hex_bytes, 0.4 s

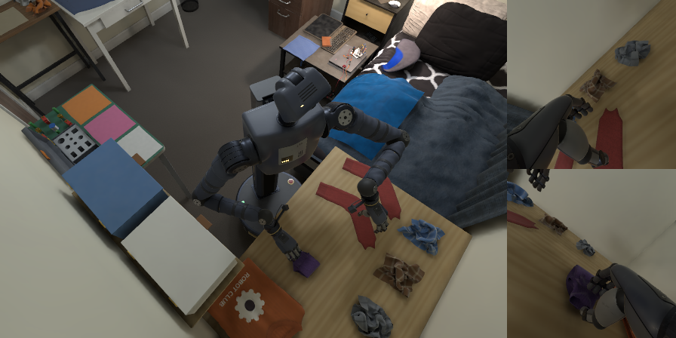R 146 1279 206, 28 91 -29, 62 -40 -67, 34, tips 15 22 124, 21 72 125, 4 72 126, -12 72 122, -28 74 109. L 474 1188 309, 0 100 0, -66 0 76, 80, tips 15 1 125, 21 -94 126, 4 -94 125, -13 -94 122, -28 -94 107. Base. Camera 1310, -3 90 44, 100 3 0

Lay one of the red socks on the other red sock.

8248556BF8F68297877B48007B580080084C80080084C80080085380080684A8008008008008008008002B1800800800800800800800800800800800800800800800800800800
